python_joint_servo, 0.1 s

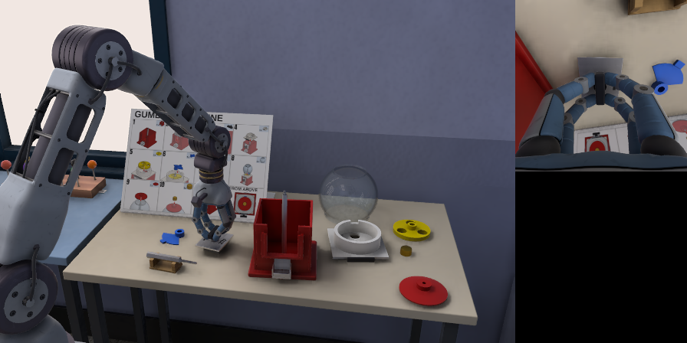R joints 26 28 108 0 44 -105, 790 -227 50, -1 0 -100, 18 98 0, 7, tips 19 -13 146, 18 10 146, -18 10 146, -18 -13 145. Torso joints 271. Base. Camera -302 -575 728, 89 19 -41, 20 -98 -1
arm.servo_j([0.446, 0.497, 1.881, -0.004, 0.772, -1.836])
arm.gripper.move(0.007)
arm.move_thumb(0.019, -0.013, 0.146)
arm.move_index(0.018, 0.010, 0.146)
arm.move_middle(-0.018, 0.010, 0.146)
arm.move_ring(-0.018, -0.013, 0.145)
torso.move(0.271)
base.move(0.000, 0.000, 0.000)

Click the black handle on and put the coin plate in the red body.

arm.servo_j([0.446, 0.490, 1.878, -0.004, 0.781, -1.836])
arm.gripper.move(0.000)
arm.move_thumb(0.018, 0.020, 0.126)
arm.move_index(0.018, -0.034, 0.112)
arm.move_middle(-0.018, -0.034, 0.113)
arm.move_ring(-0.018, 0.030, 0.115)
